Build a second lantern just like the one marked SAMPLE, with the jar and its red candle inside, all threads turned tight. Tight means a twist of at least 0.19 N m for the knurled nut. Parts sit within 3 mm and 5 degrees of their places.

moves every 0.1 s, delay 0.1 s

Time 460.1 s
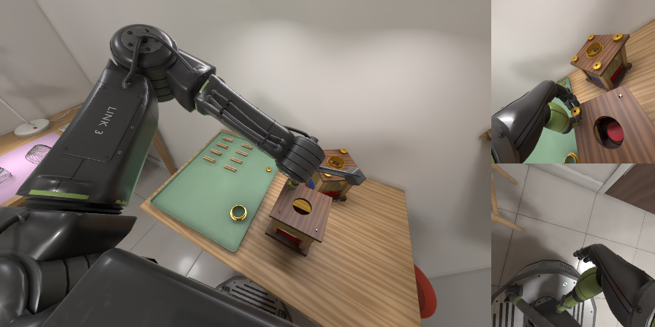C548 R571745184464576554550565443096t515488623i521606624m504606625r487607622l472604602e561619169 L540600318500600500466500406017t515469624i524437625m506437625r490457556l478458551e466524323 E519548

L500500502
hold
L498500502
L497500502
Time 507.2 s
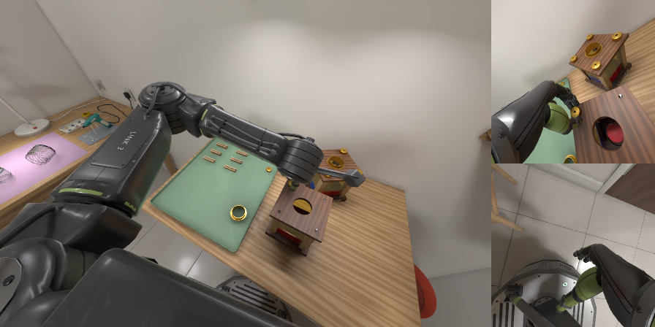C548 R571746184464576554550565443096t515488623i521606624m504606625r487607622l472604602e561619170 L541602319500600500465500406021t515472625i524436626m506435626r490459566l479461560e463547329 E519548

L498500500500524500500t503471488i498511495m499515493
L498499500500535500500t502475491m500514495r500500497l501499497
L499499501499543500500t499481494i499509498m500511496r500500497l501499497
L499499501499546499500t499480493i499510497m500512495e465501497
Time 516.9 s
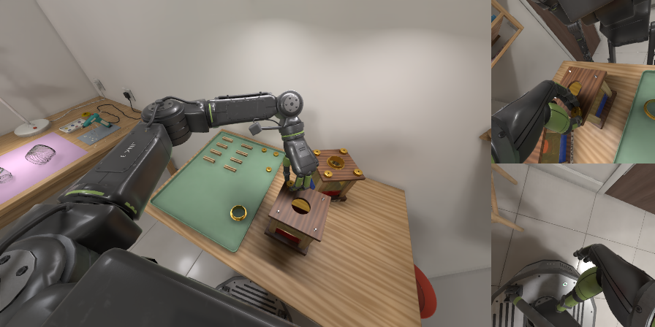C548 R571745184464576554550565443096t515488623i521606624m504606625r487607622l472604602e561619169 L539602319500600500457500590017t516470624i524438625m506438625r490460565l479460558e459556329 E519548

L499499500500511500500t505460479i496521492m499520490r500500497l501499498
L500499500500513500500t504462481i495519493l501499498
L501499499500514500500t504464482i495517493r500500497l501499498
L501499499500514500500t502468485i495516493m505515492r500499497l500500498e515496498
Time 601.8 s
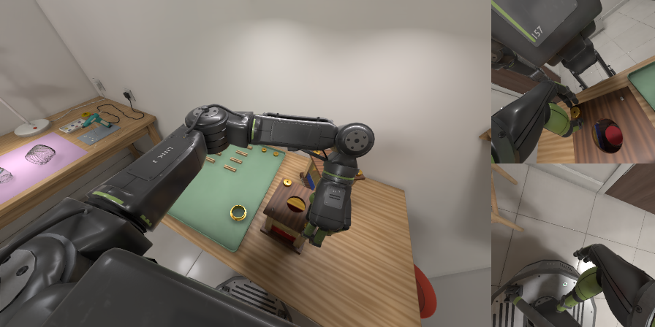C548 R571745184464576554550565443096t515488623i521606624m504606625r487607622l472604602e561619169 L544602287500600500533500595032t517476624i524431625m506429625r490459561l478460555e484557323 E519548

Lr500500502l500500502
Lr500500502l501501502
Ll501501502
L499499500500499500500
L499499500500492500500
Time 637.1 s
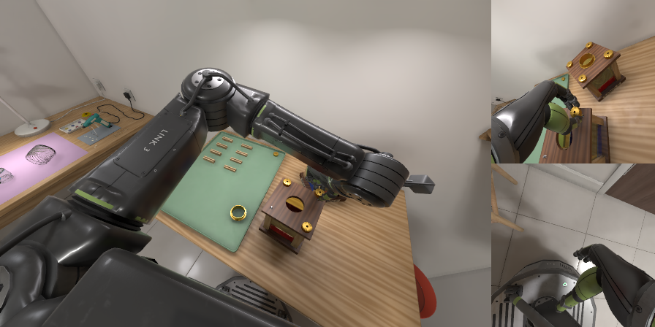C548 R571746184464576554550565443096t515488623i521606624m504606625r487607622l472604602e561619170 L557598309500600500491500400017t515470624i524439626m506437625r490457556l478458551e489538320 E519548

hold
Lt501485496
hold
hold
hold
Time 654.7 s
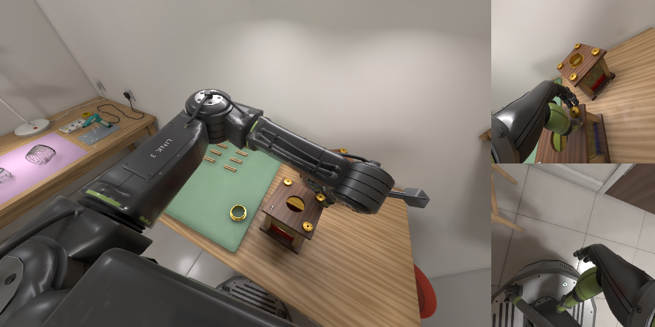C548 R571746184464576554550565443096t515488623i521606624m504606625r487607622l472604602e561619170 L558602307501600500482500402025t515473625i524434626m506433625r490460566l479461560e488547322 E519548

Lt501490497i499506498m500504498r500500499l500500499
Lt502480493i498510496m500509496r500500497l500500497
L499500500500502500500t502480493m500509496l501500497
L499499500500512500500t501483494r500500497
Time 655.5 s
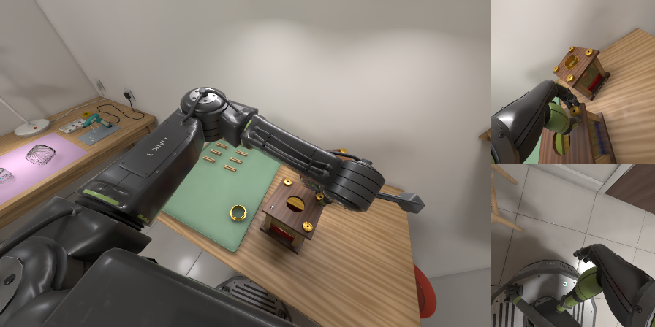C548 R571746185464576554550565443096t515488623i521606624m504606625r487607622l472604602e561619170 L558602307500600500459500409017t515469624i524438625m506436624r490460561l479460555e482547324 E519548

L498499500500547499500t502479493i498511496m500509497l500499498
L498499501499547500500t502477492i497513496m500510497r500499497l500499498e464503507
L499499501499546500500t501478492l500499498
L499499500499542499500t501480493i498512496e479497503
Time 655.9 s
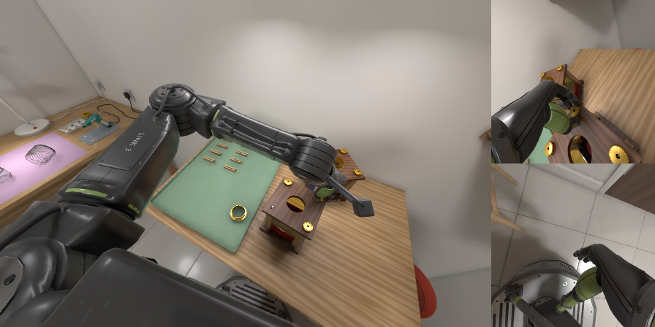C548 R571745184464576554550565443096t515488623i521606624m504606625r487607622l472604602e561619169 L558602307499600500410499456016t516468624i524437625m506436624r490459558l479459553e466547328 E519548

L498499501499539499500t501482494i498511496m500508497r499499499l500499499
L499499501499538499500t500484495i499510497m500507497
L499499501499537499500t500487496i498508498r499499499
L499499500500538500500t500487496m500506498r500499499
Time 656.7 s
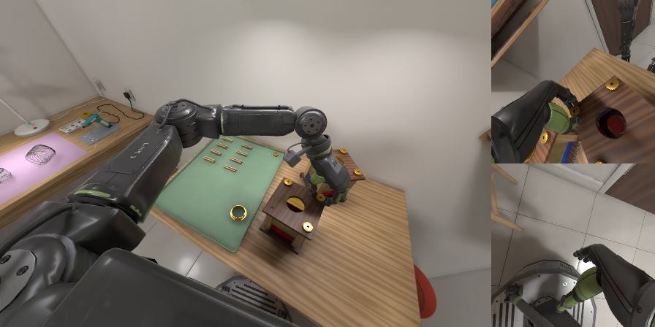C548 R571746184464576554550565443096t515488623i521606624m504606625r487607622l472604602e561619169 L558602307499600500428500570017t516469624i523437626m506436625r490458556l478458551e469558328 E519548

L499499500501533499500t500497499i500502499m500501499
L499499500501520500500t500501500i500499500m500499500r500501500
L499499500500509500500t500502500i499496500m500496500
L499499500500503500500t500504500i499494500m500494500
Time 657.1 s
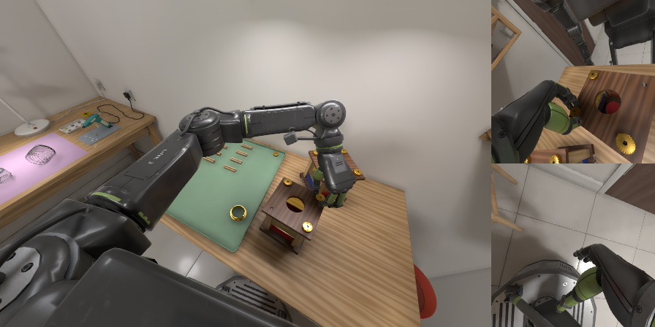C548 R571746184464576554550565443096t515488623i521606624m504606625r487607622l472604602e561619170 L557602307500600500470500595020t516471624i524437625m506436625r490457556l478458551e480560324 E519548

Lt499505500i500494500r500501502l501502502
Lm500498500r500501506l500501503
Lr500501506l501502506
Lr500501503
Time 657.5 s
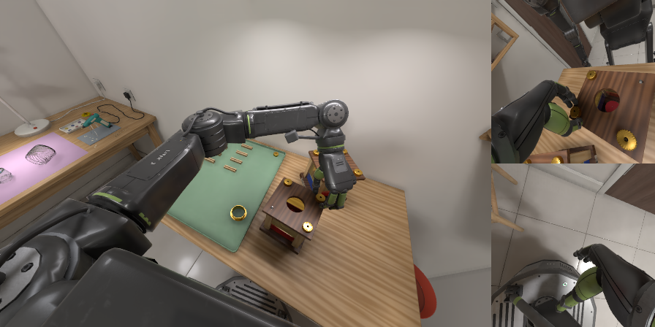C548 R571746184464576554550565443096t515488623i521606624m504606625r487607622l472604602e561619170 L558602307500600500473500596030t515475624i523430625m506430625r490459559l479460553e481560324 E519548

L499499500500498500500m501500501r500500502l500500503
L498499500500488500500r500500502l500500502
L498499500500476500500r500500502l500500502e477497508
L498499500500465500500r500500502
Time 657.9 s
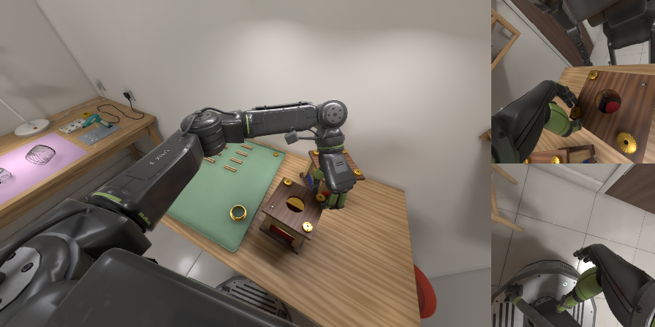C548 R571746184464576554550565443096t515488623i521606624m504606625r487607622l472604602e561619170 L557602307500600500466500594031t515476624i523430626m506430625r490459563l478460558e479560325 E519548

L498499500500458500500r500500502
L499500499500456500500
L499499499500456500500e474479504
L499499499500458500500
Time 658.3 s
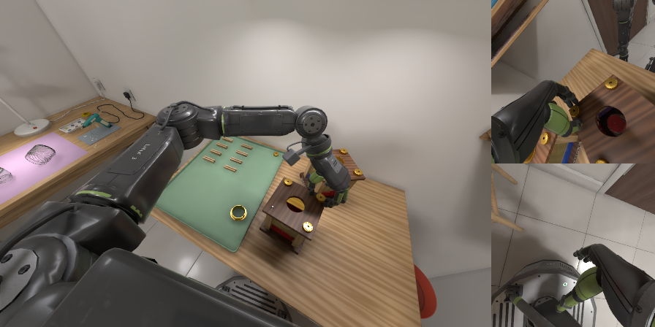C548 R571745184464576554550565443096t515488623i521606624m504606625r487607622l472604602e561619169 L558602307499600500419499559031t515476624i523430626m507430626r490460565l479460559e466557328 E519548

L499499499500461500500
L500499499500462500500e497497500
L500499500500460500500e504515501
L500500501500457499500
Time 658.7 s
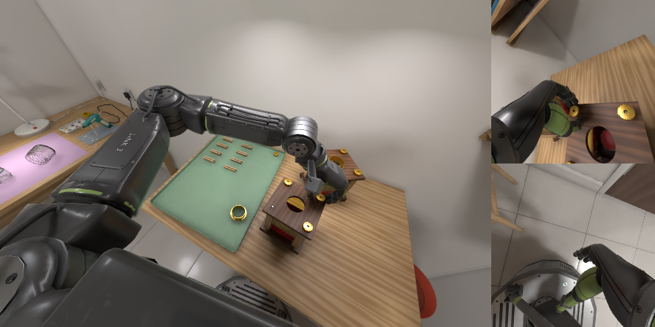C548 R571745184464576554550565443096t515488623i521606624m504606625r487607622l472604602e561619169 L558602307499600500400499503031t515476624i523430626m507430626r490459566l479460559e461549329 E519548

L500499501500455500500
L501499500500454500500
L501499500500453500500
L501500500500453501500e542492489
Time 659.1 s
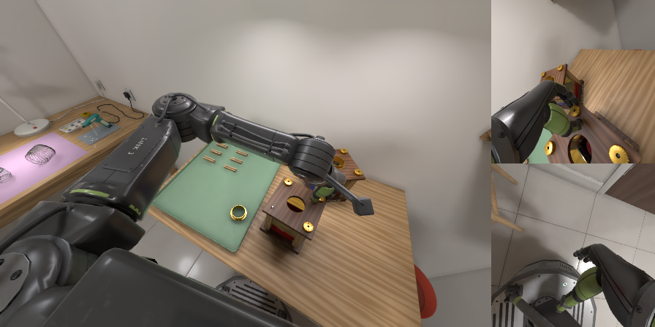C548 R571745184464576554550565443096t515488623i521606624m504606625r487607622l472604602e561619169 L558602307500600499420500441031t515476624i523430626m507430626r490459566l479460559e469552328 E519548

L500500501500453501500
L499499501501457501500t500495500i500505500m500506500
L499500500500469502500e529501488
L499500500500483502500i500505500m500506500
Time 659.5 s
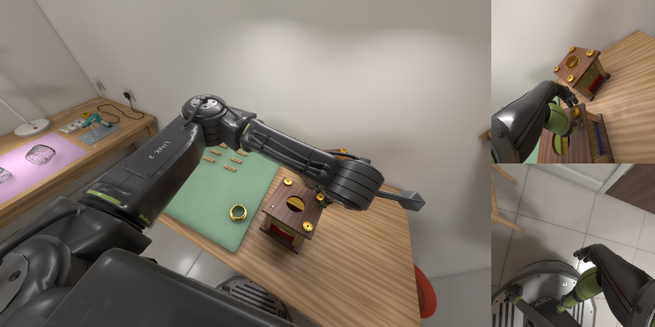C548 R571745184464576554550565443096t515488623i521606624m504606625r487607622l472604602e561619169 L558602307502600500475500403030t515476624i523431626m507431626r490459566l479460559e486551323 E519548

L498499501500493501500t500496500i500504500m500501499
Lt500495499i500503499m499504498
Lt501486496i499506498m499508496r500500497l500500498
L499500500500503500500t501483494i499508497m499510496
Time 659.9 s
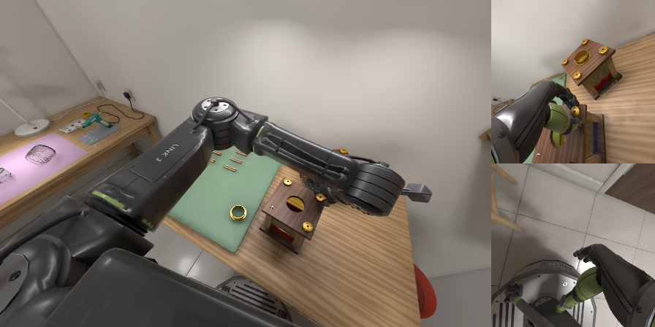C548 R571746184464576554550565443096t515488623i521606624m504606625r487607622l472604602e561619169 L558602307500600500490500400021t515471624i524436626m507435625r490459566l479460559e490551321 E519548

L499499500500513500500t501483494i499508497r500500497l501500497
L498499500500526500500r500500497
L498499500500537500500t501482494i499509497m500511496l501499498
L498499500500543500500t501481494i498510497r500500497l500500498e463496513
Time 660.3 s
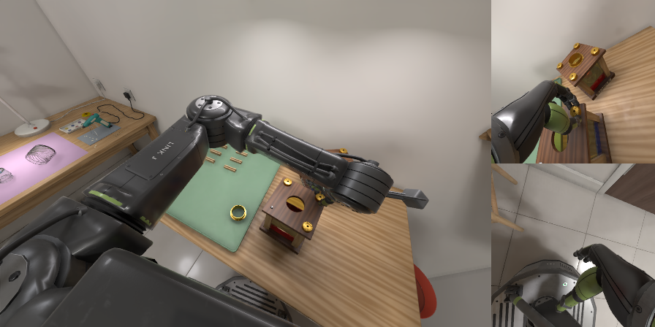C548 R571746184464576554550565443096t515488623i521606624m504606625r487607622l472604602e561619169 L558602307500600500470500405017t516469623i524437625m506436625r490460562l479460556e485551323 E519548

L498499500500545499500t501479493i498511497m500512496r500500497l500500498
L498499500499546499500t501477491i498512496l500500498
L498499500499547500500t500478492r500499497l500499498
L498499500499546500500t500481493i499511496l500499498e473500504
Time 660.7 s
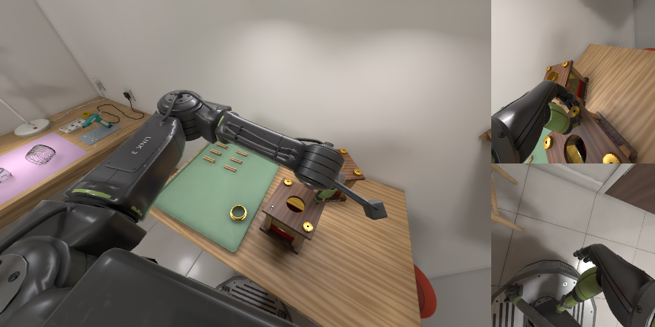C548 R571746184464576554550565443096t515488623i521606624m504606625r487607622l472604602e561619169 L558602307500600500417500444017t517468624i523437625m506437625r490460559l479460554e469551328 E519548

L498499500499543499500t499483494i499510497m500511496l500499498e482495502
L498499500499540499500t499484495i499509498m500510497r499499499
L499499500499539499500t499486496i498508498m500509497l500499499
L499499500499539500500t499487496i498507498m500508497r499499499
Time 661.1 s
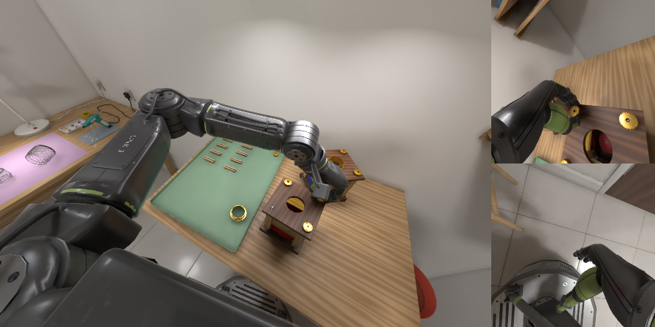C548 R571746184464576554550565443096t515488623i521606624m504606625r487607622l472604602e561619170 L558602307500600501400500505017t516469624i524437625m506436626r490459557l478459551e461550329 E519548

L498499500499540500500t499489496i499506498m500507497r500498499
L498500501500543500500t499490497i499505498m500506497
L499500501500546500500t499492498i499504499m500506498r500499500
L499499500500547500500t500490497i499505498
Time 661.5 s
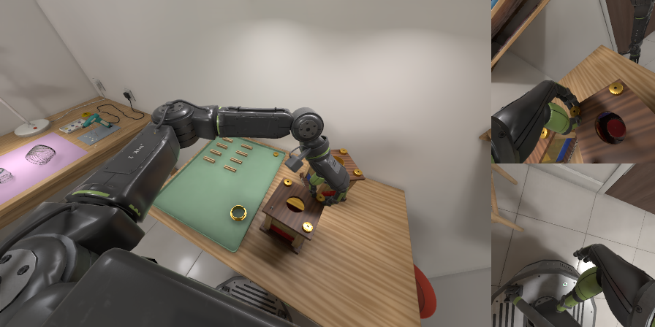C548 R571746184464576554550565443096t515488623i521606624m504606625r487607622l472604602e561619170 L558602307499600500421500561018t515469624i524437625m506436625r490457556l478458551e466558328 E519548

L499499500500541499500t500494498i500503499m500504499e535502491
L499499500500528499500t500499500i500501500m500501500
L498499500500515500500t500501500i500498500m500497500
L498499500500506500500t500503500i500496500m500495500
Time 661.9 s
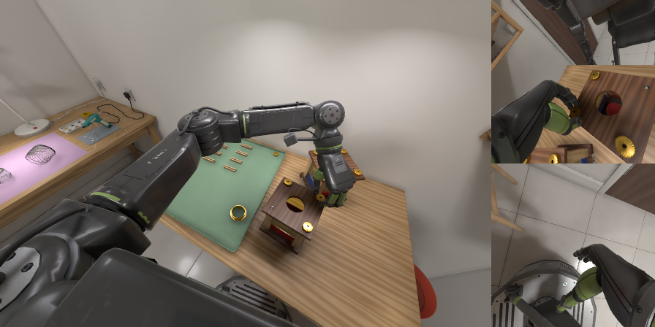C548 R571746184464576554550565443096t515488623i521606624m504606625r487607622l472604602e561619169 L557602307500600500467500595019t515471624i524437625m506437626r490457556l478458551e480560325 E519548

L499499500500496500500t500504500i500495500m500495500
L499499500501484500500
L499500501501472500500m500498500r500501501l500501501e474497508
L498500500500461500500i500498500r500500503
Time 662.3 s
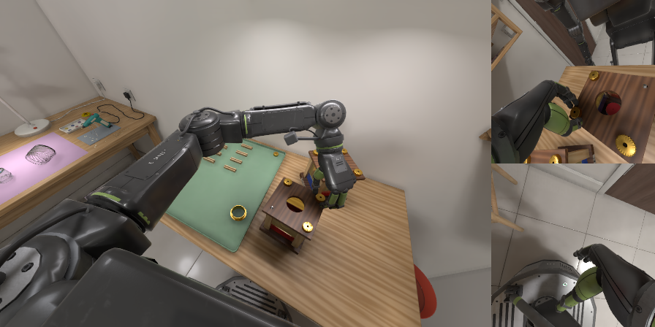C548 R571746184464576554550565443096t515488623i521606624m504606625r487607622l472604602e561619169 L557602307500600500462500593028t515475624i524432625m506431626r490457556l478458551e478560325 E519548

L498499500500456500500r500501504l501502505
L499499499500455500500t500501500r500503505l501501503
L500499499500457500500r500502506l501501506e477478504
L500499499500460499500r500500504
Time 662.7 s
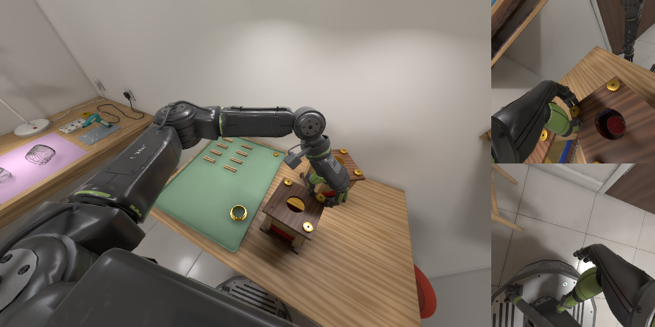C548 R571746184464576554550565443096t515488623i521606624m504606625r487607622l472604602e561619169 L558602307499600501415499553030t515475624i524431625m506430626r490458560l479460555e465557329 E519548

L499499499500461499500r500499503l500501504
L499499500499462500500r500500502e499490500
L500499500499461500500
L500499500500460500500r500501501
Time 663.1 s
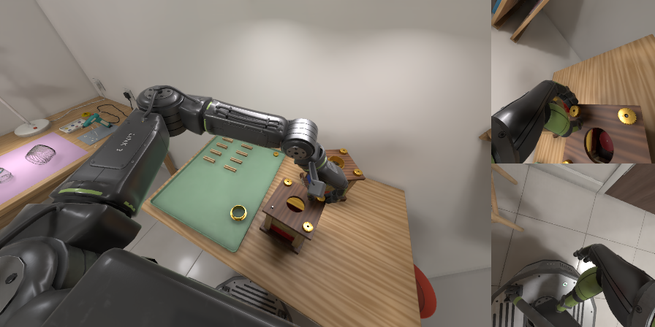C548 R571746184464576554550565443096t515488623i521606624m504606625r487607622l472604602e561619170 L558602307500600500400500497031t515476624i524431625m506430626r490459565l478461559e461549329 E519548

L500499500500457500500
L501499500500454500500
L501499501501453500500
L501499501501453501500e543496488
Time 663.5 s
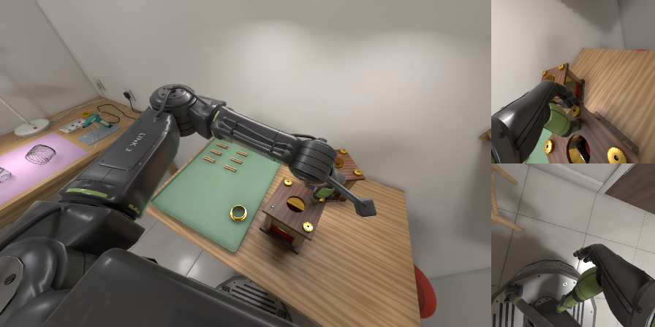C548 R571746184464576554550565443096t515488623i521606624m504606625r487607622l472604602e561619170 L558602307500600499422500438031t515476624i524431625m506430626r490460566l478461559e470547328 E519548

L500500500500454501500
L499500500500459501500
L499500500500472501500
L499500500500485501500
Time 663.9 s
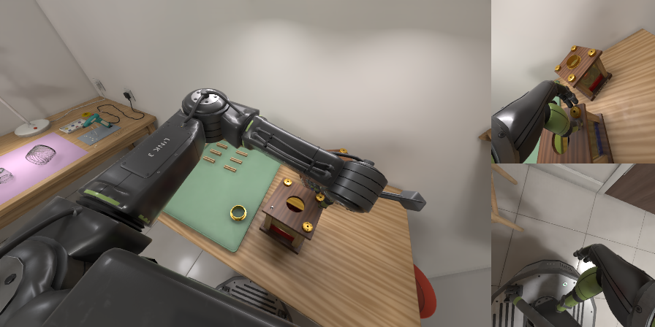C548 R571746184464576554550565443096t515488623i521606624m504606625r487607622l472604602e561619170 L558602307501600500477500403031t515476624i524431625m506430626r490460566l478461559e487548322 E519548

L498499500500494501500
L498499501
hold
hold
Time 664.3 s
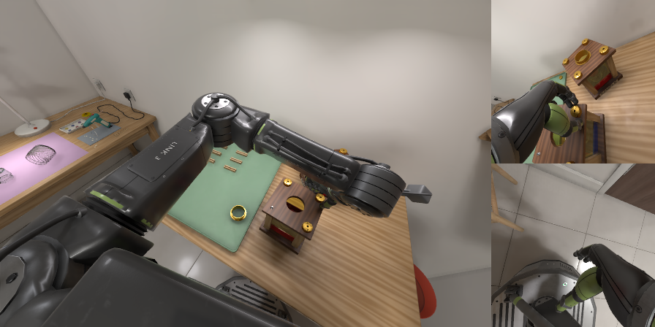C548 R571746184464576554550565443096t515488623i521606624m504606625r487607622l472604602e561619170 L558602307500600500491500400031t515476624i524431625m506430626r490460566l478461559e490549321 E519548

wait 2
L500500501t500496500i500504500m500506499
hold
L499499501t500496500i500504500m500505500
Lt500496500i500504500m500503500
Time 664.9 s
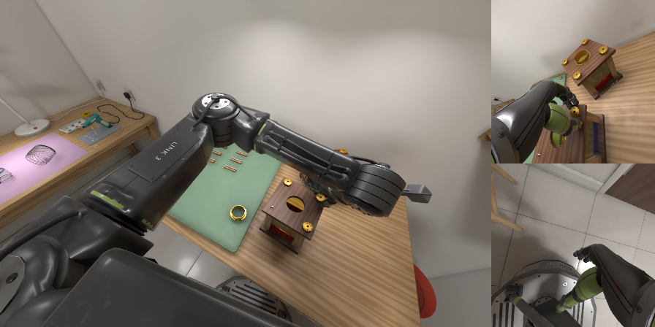C548 R571746184464576554550565443096t515488623i521606624m504606625r487607622l472604602e561619170 L558602307500600500491500400023t515473624i524434625m506435625r490460566l478461559e490549321 E519548

Lm500499500
Lt501486496i499505498m500506497r500500499l501500499
Lt502476491i498510496m500512494r500500497l501500497
Lt502476491
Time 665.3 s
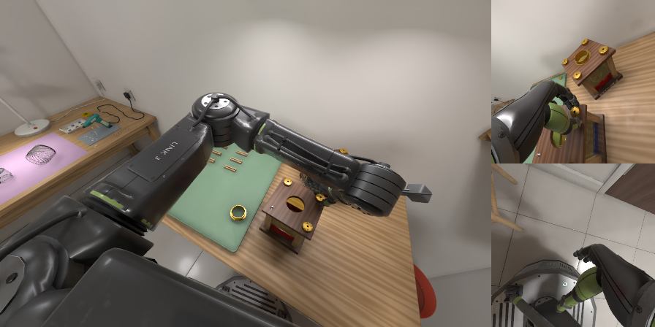C548 R571746184464576554550565443096t515488623i521606624m504606625r487607622l472604602e561619170 L558602307500600500490500400019t516470624i523437625m506436625r490460565l479461559e490549321 E519548

L499499501500502500500t502478492i499510497m499512495r500500497e499496500
L499499501500511500500t501479493m499512496r500500497l501499497e491494504
L498499501500523499500t501480493i499509498m499511496
L498499501499535499500t501481494i499508498m500510497r500500497
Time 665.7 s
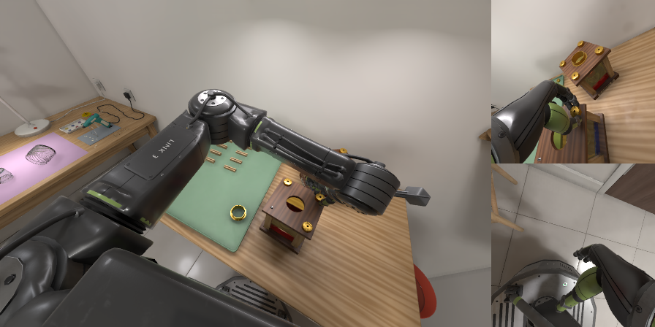C548 R571746185464576554550565443096t515488623i521606624m504606625r487607622l472604602e561619170 L558602307500600500479500402017t516470624i524438624m506437624r490460561l479461555e488547321 E519548

L499499501499543500500t500482494i499507498m500509497r500500497l500500498e463498513
L498500500500546500500l500500498
L498500500500546499500r500499497
L498500500499546500500t499483495l500499499e463502508
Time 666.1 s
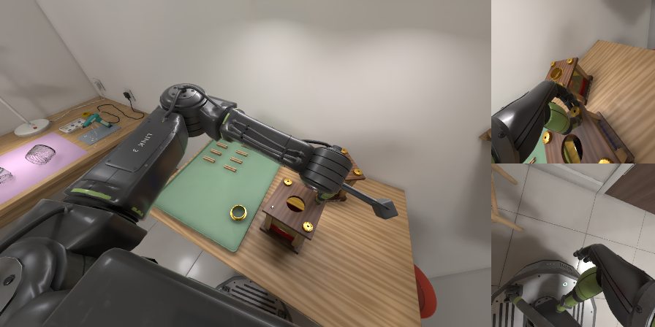C548 R571745184464576554550565443096t515488623i521606624m504606625r487607622l472604602e561619169 L558602307500600500425500434017t517469624i524437625m506437625r490460558l479460553e474547327 E519548

L498500500499546500500
L498500500499543499500t499486496i499507498m500508497r499499499l500499499e480498502
L498499501499539499500i499506498r499499499l500499499
L498499501499538500500t498488496m500507497
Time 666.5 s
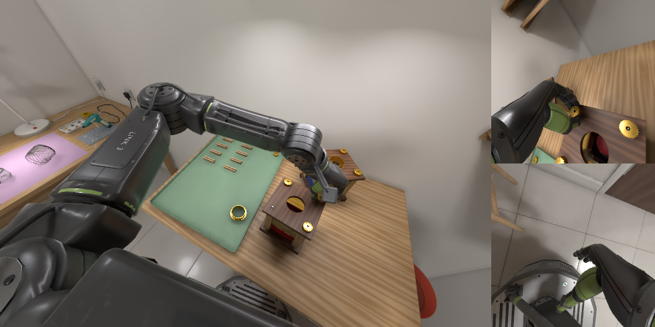C548 R571746184464576554550565443096t515488623i521606624m504606625r487607622l472604602e561619169 L558602307500600500400500494017t517469624i524437625m506437625r490459557l479459552e462547329 E519548

L498500501499537500500i499505498r500498499
L499500500499538499500t498489496
L499499501499542500500t498488496i499506498
L498499501499545500500t499484495i498507498m499509496
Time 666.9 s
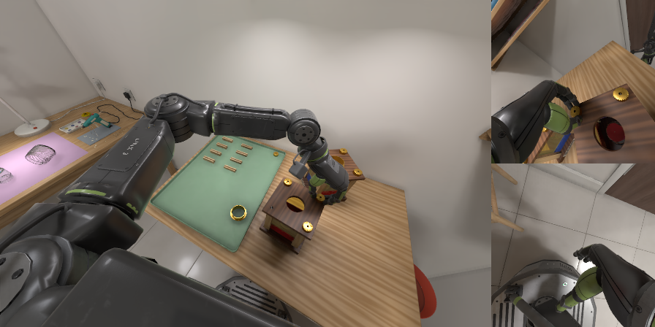C548 R571746184464576554550565443096t515488623i521606624m504606625r487607622l472604602e561619169 L558602307500600501413500549018t516469624i524437625m506437625r490457556l478458551e463553329 E519548

L499499500499547500500t499482494i498509498m499511496
L499499500500545500500t500486496i499507498m500509497
L499499500500533500500t500495499i500502499m501503499
L499499500500520500500t500501500i501499500m501498500
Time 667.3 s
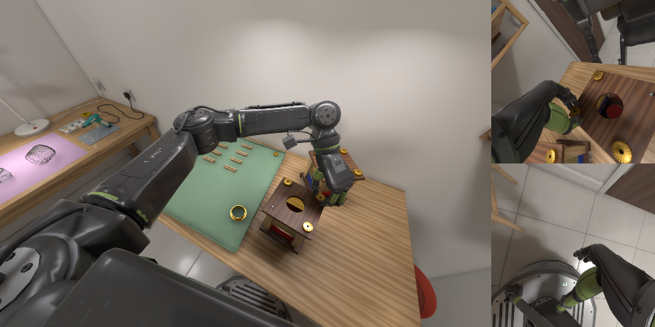C548 R571746184464576554550565443096t515488623i521606624m504606625r487607622l472604602e561619169 L558602307500600500461500592017t516469624i524437625m506437625r490457556l478458551e476560326 E519548

L498499500500509500500t500503500i500496500m500496500
L498499500500501500500t500504500i500495500m500495500
L499499500500489500500i500497500
L499499500501476500500t499502500m500497500r500501502l500501501e478497507
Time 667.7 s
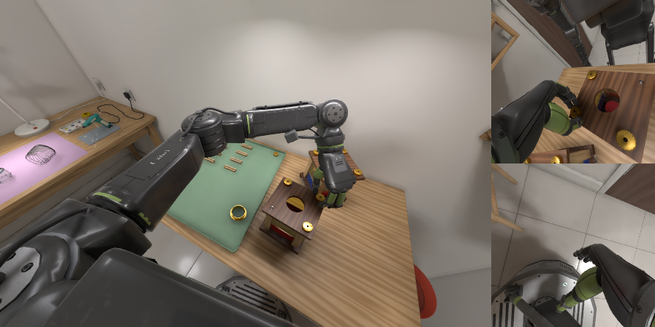C548 R571746184464576554550565443096t515488623i521606624m504606625r487607622l472604602e561619169 L557602307500600500470500595026t516473624i524433625m506432625r490457556l478458551e481560324 E519548

L499500500501465500500t499502500i500499500r500504503l501503503
L499499500500457500500r500501505l500502505
L498499499499455500500t499502500i500498500r500501504l500501503e467486507
L499499499500456499500r500499505l500500502
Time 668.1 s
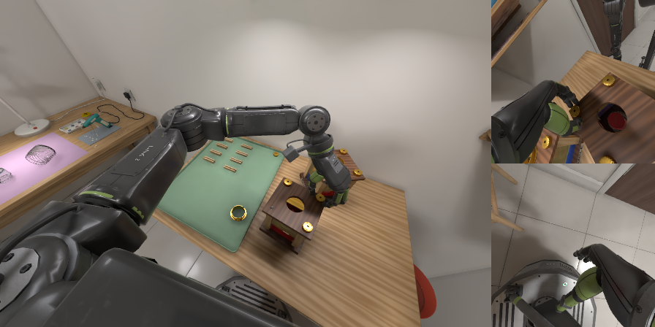C548 R571746184464576554550565443096t515488623i521606624m504606625r487607622l472604602e561619170 L558603307499600500424499565029t516475624i524432625m506430625r490459560l478461555e469559328 E519548

L499499499500459499500l500499503
L499499499500461500500r500499503
L500499499500461500500r500500502e497495500
L500499499500460500500l501500501e504514500
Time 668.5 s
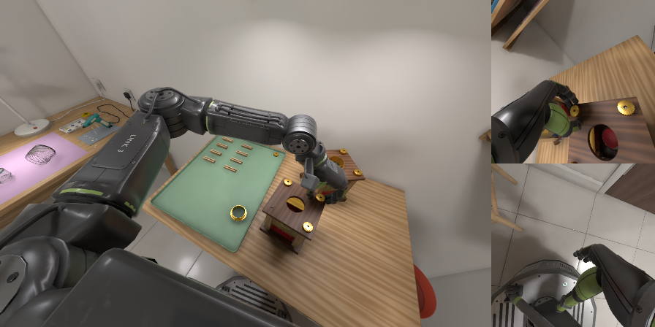C548 R571746184464576554550565443096t515488623i521606624m504606625r487607622l472604602e561619170 L558602307499600501400499510031t515476624i524430625m506430625r490459564l478460558e461550329 E519548

L500500500500458500500r500501501
L501499501500455500500r500501501
L501499501500454500500l500501501
L501499501500453500500
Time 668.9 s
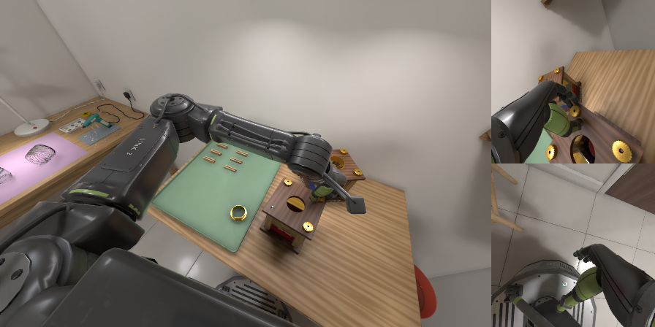C548 R571746184464576554550565443096t515488623i521606624m504606625r487607622l472604602e561619169 L558602307500600500415500448031t515476624i524430625m506430625r490460566l479460559e466553329 E519548

L500500500500453501500e542492489
L500500501500453501500
L500499501501457501500t500496500i500503500m500505500
L499499500501469501500e529501488
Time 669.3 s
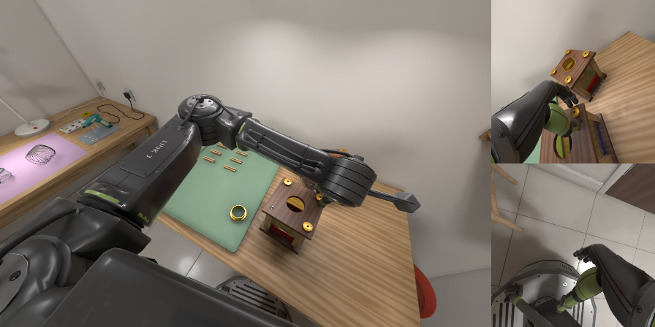C548 R571746184464576554550565443096t515488623i521606624m504606625r487607622l472604602e561619170 L558602307501600499467500405031t515476624i524430625m506430625r490460566l478461559e482551324 E519548

L498499500500482501500i500503500m500505500
L498500501500492501500t500497501i500503501m500504500
Lt500497501i500503501
Lt500498500m500502500
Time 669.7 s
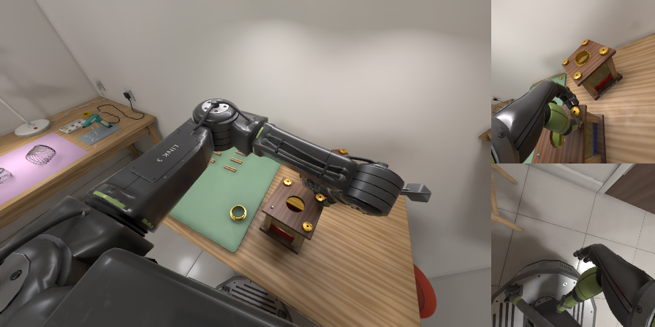C548 R571746184464576554550565443096t515488623i521606624m504606625r487607622l472604602e561619170 L558602307501600500491500400023t515472625i524434625m506436626r490460566l478461559e490552321 E519548

L499499500500504501500t501484495i499506498m499508497r500500498l501500499
L499499500500514500500t502474490i498510496m499513494r500500497l501500497
L498500501500525500500t502479493i498508497m499512495
L498499501499536500500t500485495i499506498m500511496r500500497l501500497
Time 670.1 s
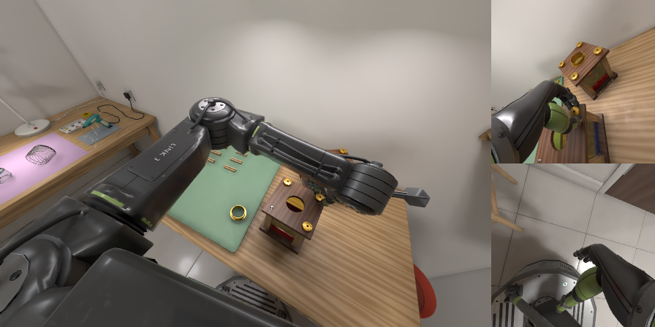C548 R571746185464576554550565443096t515488623i521606624m504606625r487607622l472604602e561619170 L558602307500600500476500403017t516469624i524438625m506436625r490460564l479461557e488552322 E519548

L498499501499544500500r500500497l501499497e461496513
L498499501500547499500
L498499500500546499500t498483494i499507498r500500497l500500498
L498499500499547499500t498484495i499506498l500500498e465502506
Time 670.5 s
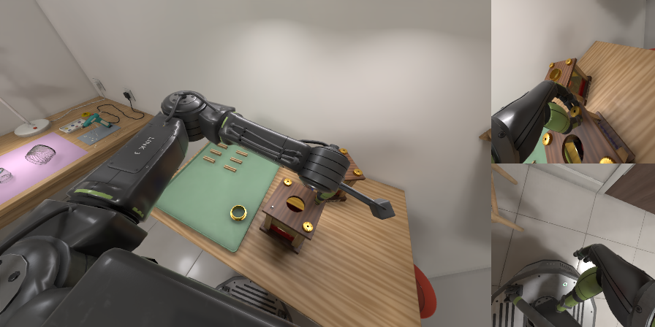C548 R571746184464576554550565443096t515488623i521606624m504606625r487607622l472604602e561619170 L558602307499600500422500437017t517469624i524437625m506437625r490460561l479460554e473550327 E519548

L498499500499546500500t497485495r500499497
L498499501499542499500e482497502
L498499501499540499500t497487496i499506499m500510497l500499499
L499499501499539499500r499499499
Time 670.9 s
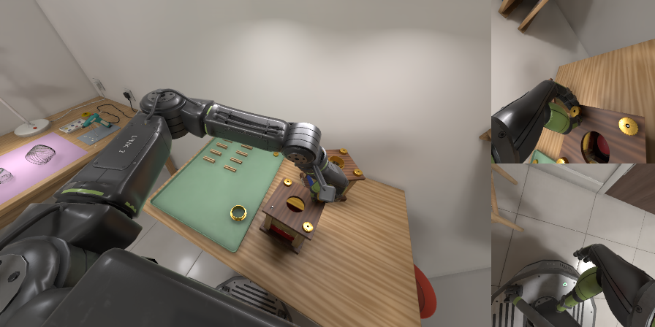C548 R571746184464576554550565443096t515488623i521606624m504606625r487607622l472604602e561619169 L558602307499600500400499497017t516469624i524437625m506437626r491459558l479460552e461550329 E519548

L499499501499539499500m500510496r499499499l500499499
L499499501500540500500t497488497i499504499m500508497l500499499
L499500501500543500500t497490497i500503499m500507497r500499499
L499499501499546500500t497492498i500502499m500506497
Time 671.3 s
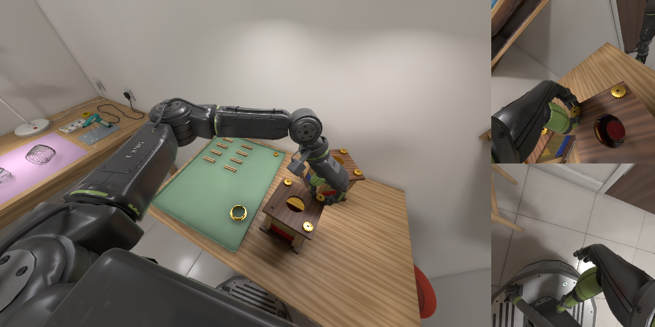C548 R571746184464576554550565443096t515488623i521606624m504606625r487607622l472604602e561619170 L558602307500600501416499555018t516470624i524437625m506437626r490458557l478459551e464556329 E519548

L499499501499547500500t497494498i500501499r500499499
L499499500499541500500t498497499i500501500m500504499e536500491
L499499500500528500500t500499500i500501500m500501500r500501500
L499499500500515500500t501501500i500498500m500498500
